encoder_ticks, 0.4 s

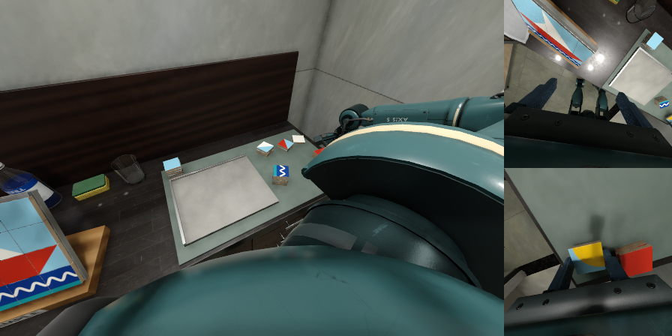R joints 72 117 -98 109 -91 65 -73, 194 -580 47, 0 -2 -100, 90 -44 1, 54. L joints 122 27 -94 82 -63 105 -122, 462 122 375, 0 0 -100, 1 -100 0, 110. Torso joints 442. Base. Head -45 46. Camera 86 -57 501, 49 -49 -72, -70 -71 0
2868,3385,933,3287,1016,2782,1219,54,3436,2358,983,2977,1333,3244,655,110,442,0,0,2048,1540,2571

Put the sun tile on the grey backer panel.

2884,3315,1033,3401,993,2895,1397,45,3437,2357,984,2975,1333,3245,654,110,441,0,0,2048,1540,2571
